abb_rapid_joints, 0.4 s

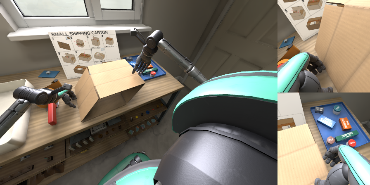R joints 24 62 -3 112 58 -92 85, 496 -359 154, 8 51 -86, 54 -74 -39, 51, tips 15 18 124, 19 87 125, 4 82 125, -12 79 122, -27 80 109. L joints 56 25 -58 87 41 -62 38, 580 12 25, -9 -18 -98, -96 29 3, 46, tips 15 -16 125, 18 -77 125, 4 -77 125, -13 -77 121, -27 -79 109. Torso joints 228. Base. Head -39 42. Camera 125 -53 497, 47 -47 -75, -62 -78 9
T_ROB_R: MoveAbsJ [24.0,62.3,-2.9,112.1,58.2,-91.6,84.9], vmax, fine, tool0;
T_ROB_R: g_MoveTo 51.3;
T_ROB_R: Set_thumb [15.3,17.8,124.4];
T_ROB_R: Set_index [19.3,86.6,124.9];
T_ROB_R: Set_middle [3.7,81.8,125.1];
T_ROB_R: Set_ring [-12.4,78.8,121.7];
T_ROB_R: Set_little [-27.4,79.5,109.1];
T_ROB_L: MoveAbsJ [56.2,24.7,-57.5,86.8,40.5,-62.3,37.8], vmax, fine, tool0;
T_ROB_L: g_MoveTo 46.3;
T_ROB_L: Set_thumb [14.9,-15.7,124.7];
T_ROB_L: Set_index [17.5,-77.2,125.2];
T_ROB_L: Set_middle [4.0,-76.7,124.7];
T_ROB_L: Set_ring [-12.6,-77.5,121.1];
T_ROB_L: Set_little [-27.4,-79.5,109.5];
Set_torso [228.5];
Set_base [0.0,0.0,0.0];
Set_head [-39.0,42.3];

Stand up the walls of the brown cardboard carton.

T_ROB_R: MoveAbsJ [24.4,57.5,-1.0,115.9,58.4,-88.1,90.9], vmax, fine, tool0;
T_ROB_R: g_MoveTo 45.4;
T_ROB_R: Set_thumb [14.6,14.9,124.3];
T_ROB_R: Set_index [21.3,77.6,124.9];
T_ROB_R: Set_middle [4.0,78.3,125.1];
T_ROB_R: Set_ring [-12.4,79.2,121.8];
T_ROB_R: Set_little [-27.3,81.0,109.0];
T_ROB_L: MoveAbsJ [50.9,26.1,-48.0,82.7,60.4,-53.6,31.3], vmax, fine, tool0;
T_ROB_L: g_MoveTo 47.7;
T_ROB_L: Set_thumb [14.5,-15.8,124.7];
T_ROB_L: Set_index [23.6,-79.3,125.0];
T_ROB_L: Set_middle [4.3,-78.1,125.2];
T_ROB_L: Set_ring [-12.6,-78.8,121.2];
T_ROB_L: Set_little [-27.7,-81.4,109.4];
Set_base [0.0,-0.1,0.0];
